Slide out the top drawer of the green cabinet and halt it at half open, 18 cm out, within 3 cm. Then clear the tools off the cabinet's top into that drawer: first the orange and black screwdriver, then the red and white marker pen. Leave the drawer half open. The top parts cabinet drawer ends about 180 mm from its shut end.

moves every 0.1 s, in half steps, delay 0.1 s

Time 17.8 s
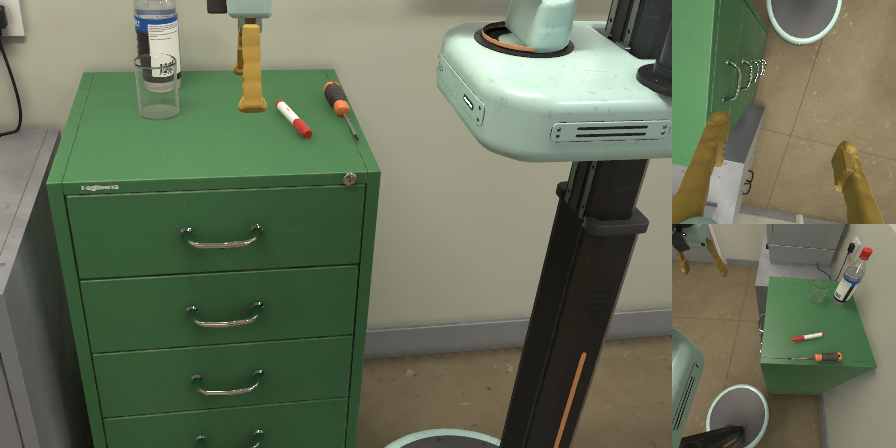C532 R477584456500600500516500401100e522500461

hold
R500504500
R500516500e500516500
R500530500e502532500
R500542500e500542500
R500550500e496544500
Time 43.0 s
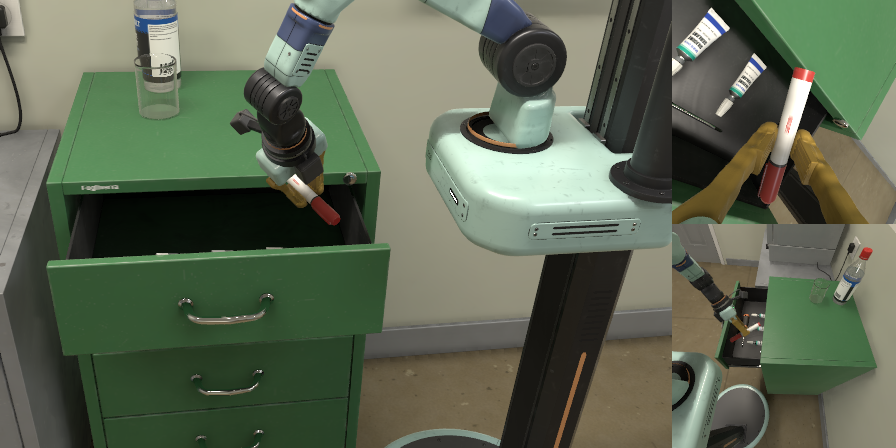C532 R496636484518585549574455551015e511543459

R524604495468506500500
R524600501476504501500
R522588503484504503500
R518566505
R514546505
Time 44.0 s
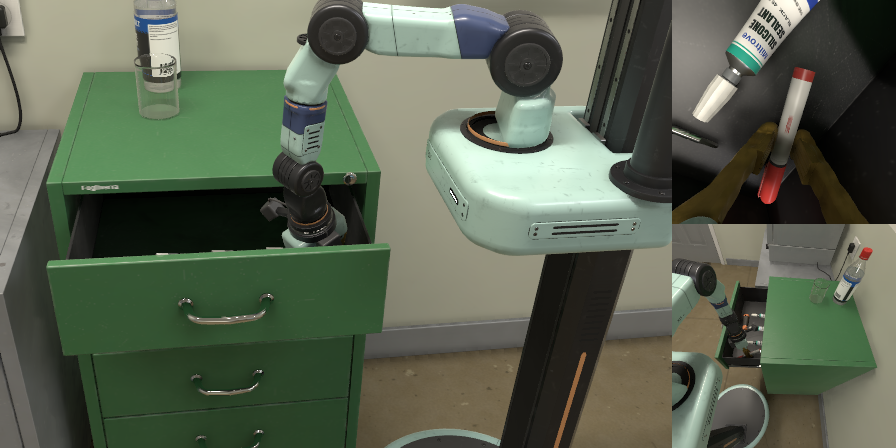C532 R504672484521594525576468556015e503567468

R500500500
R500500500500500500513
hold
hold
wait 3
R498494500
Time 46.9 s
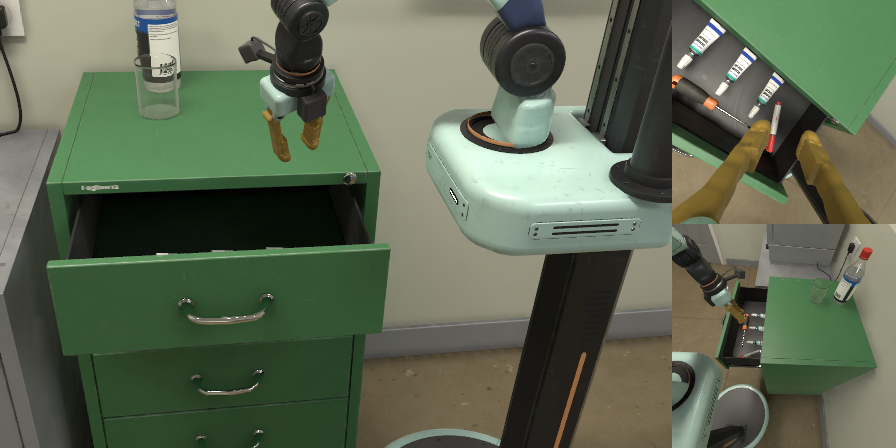C532 R491614482498593538583480553028e528525463

R500500500500500500540
R500500500500500500540
R500500500500500500540
R500500500500500500532
hold
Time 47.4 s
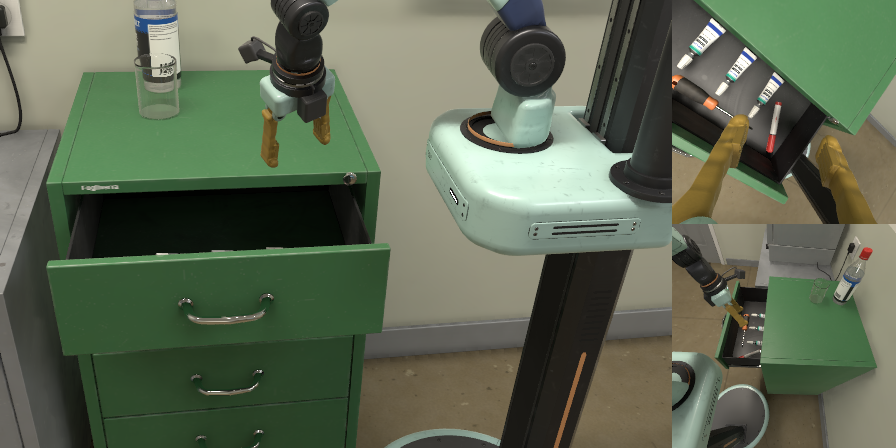C532 R491614482498593538583480553069e528525463

hold
hold
hold
hold
hold
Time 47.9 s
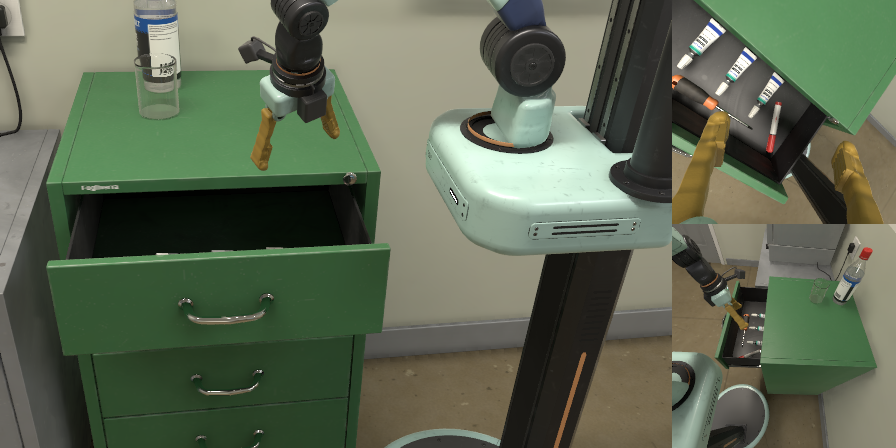C532 R491614482498593538583480553100e528525463

hold
hold
hold
hold
hold
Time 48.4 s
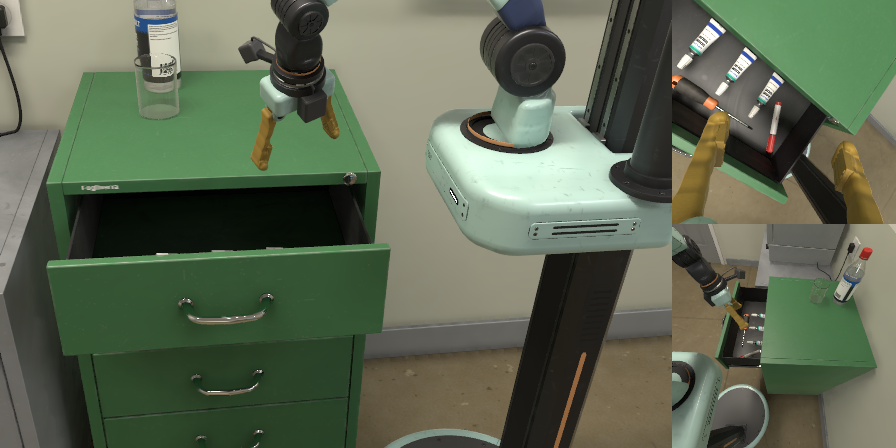C532 R491614482498593538583480553100e528525463

done
